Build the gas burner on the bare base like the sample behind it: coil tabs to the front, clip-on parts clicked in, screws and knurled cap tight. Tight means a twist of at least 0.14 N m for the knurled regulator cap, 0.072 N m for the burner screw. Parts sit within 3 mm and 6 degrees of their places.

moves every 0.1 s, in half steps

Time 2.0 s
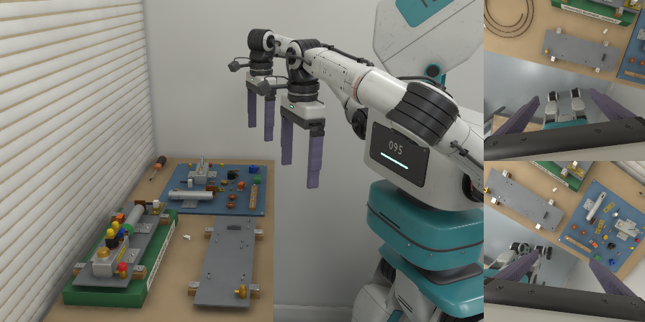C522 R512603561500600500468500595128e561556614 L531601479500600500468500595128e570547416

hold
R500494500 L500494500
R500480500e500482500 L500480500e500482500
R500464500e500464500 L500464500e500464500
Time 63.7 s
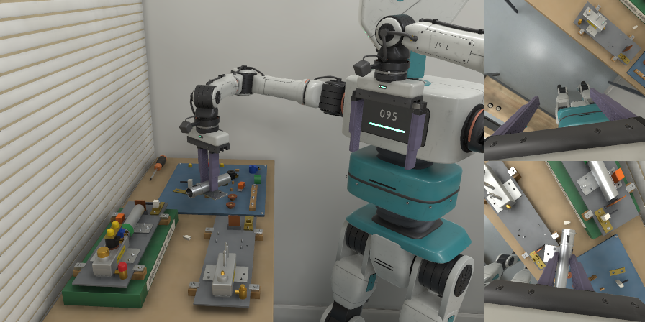C522 R476636534500600500424500565029e498573606 L575589474500600500435500576128e627536421

R559506384498426500500
R556514386498432500500
R552524393500438500500e480496403
R537542422500454500500
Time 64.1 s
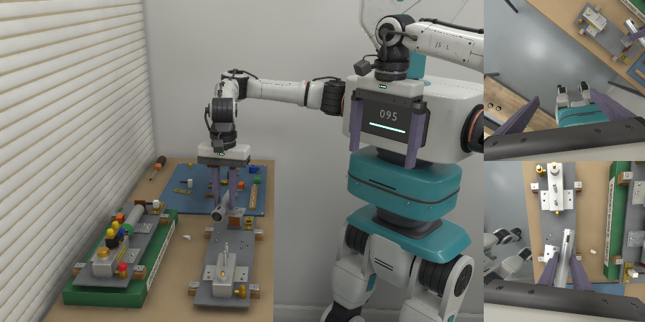C522 R488640509500600501402500518029e492572584 L575589474500600500435500576128e627536421

R521560456498474500500
R508562483498490500500
R503550497
R500532500498500500500
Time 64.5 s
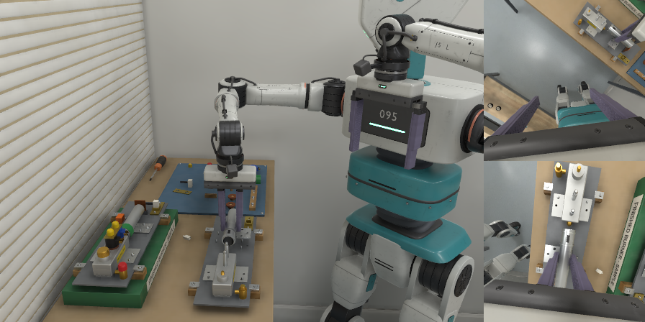C522 R492652503500600500400500506029e491577578 L575589474500600500435500576128e627536421

R500520502
R500510502500500500500
R500506500
hold
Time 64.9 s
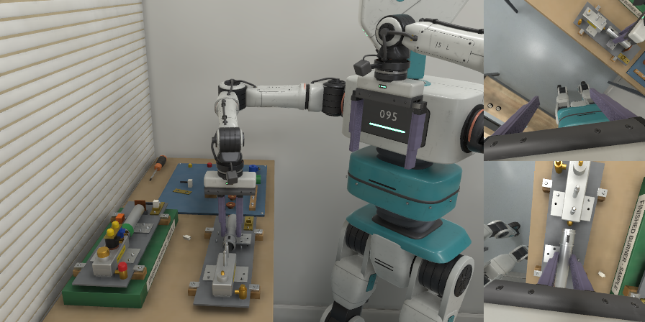C522 R491655503500600500400500506029e491578578 L575589474500600500435500576128e627536421

hold
hold
R500502502
R500506500
R500508500
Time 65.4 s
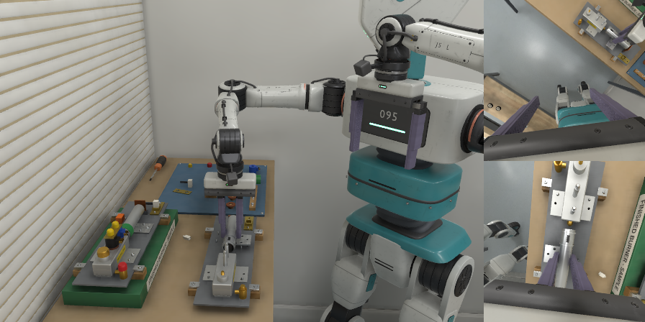C522 R491656503500600500400500506029e491579578 L575589474500600500435500576128e627536421

R500508500
R500508500
R500508500
R500508500
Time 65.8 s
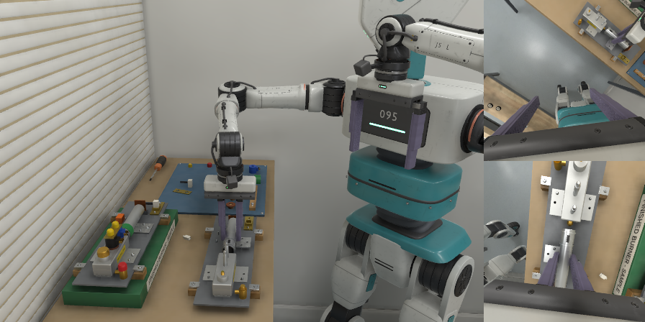C522 R491658503500600500400500506029e491580578 L575589474500600500435500576128e627536421

R500508500
R500506500
R500504500
hold
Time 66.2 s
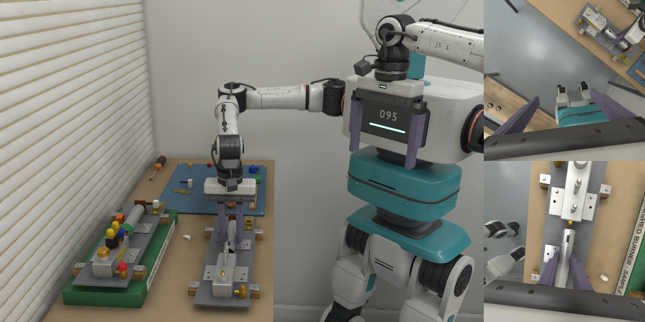C522 R491660503500600500400500506029e491580578 L575589474500600500435500576128e627536421

hold
R500502500500500500510
R500502500500500500508
hold
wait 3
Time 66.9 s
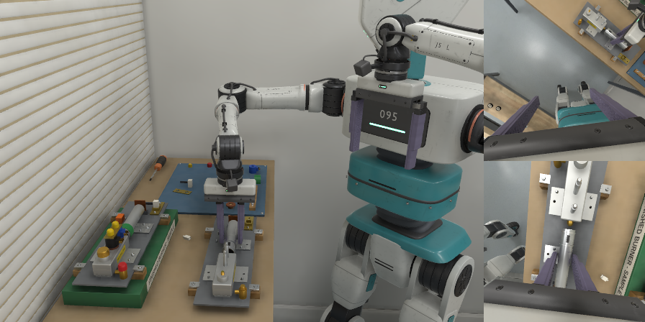C522 R491660503500600500400500506037e491580578 L575589474500600500435500576128e627536421

hold
hold
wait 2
R500478500
R501456504
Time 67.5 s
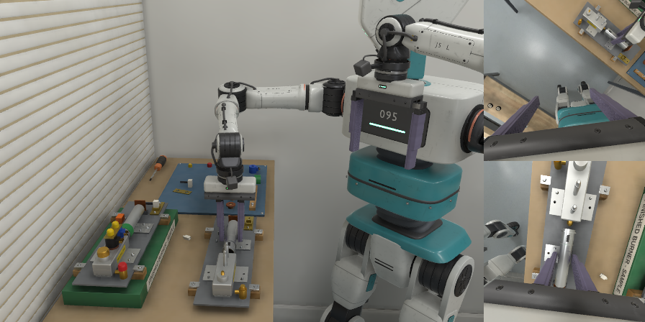C522 R491657503500600500400500506037e491580578 L575589474500600500435500576128e627536421

R508442527
R516442555500498500500e507472557
R522460588500496500500e515480590
R529484612e526498613
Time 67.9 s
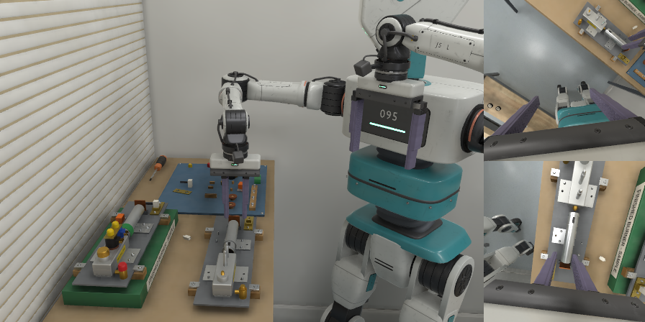C522 R495647518499600499400499504037e493575590 L575589474500600500435500576128e627536421

R532502625502496499500e539510622
R533508627502494499500e553506622
R534510625
R533512621500496498500
